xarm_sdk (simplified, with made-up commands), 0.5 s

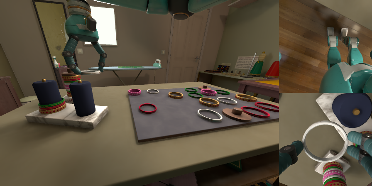R 556 -95 159, 0 2 -100, -24 97 2, 63, tips 0 -41 146, 12 39 147, -12 39 147. L 328 179 304, 0 0 -100, 0 -100 0, 126, tips 0 75 145, 12 -74 147, -12 -74 147. Base. Head -34 20. Camera 180 -52 191, 78 -53 -34, -56 -83 0
right.set_servo_cartesian([556.1, -94.9, 158.7, 179.0, 0.0, -165.8])
right.set_gripper_position(423)
right.move_thumb(0.0, -40.7, 145.8)
right.move_index(11.5, 39.1, 146.8)
right.move_middle(-11.5, 39.1, 146.8)
left.set_servo_cartesian([327.6, 179.1, 304.0, -179.8, 0.1, 0.0])
left.set_gripper_position(850)
left.move_thumb(0.0, 75.1, 145.4)
left.move_index(11.5, -74.0, 146.6)
left.move_middle(-11.5, -74.0, 146.6)
base.move(0.0, 0.0, 0.0)
head.move(-34.1, 20.1)

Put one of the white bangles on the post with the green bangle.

right.set_servo_cartesian([586.6, 18.8, 165.0, 178.7, 0.3, -165.8])
right.set_gripper_position(404)
right.move_thumb(0.0, -39.5, 145.7)
right.move_index(11.5, 37.9, 146.7)
right.move_middle(-11.5, 37.9, 146.9)
left.set_servo_cartesian([327.6, 179.2, 303.9, -179.9, 0.1, 0.0])
head.move(-33.9, 20.0)
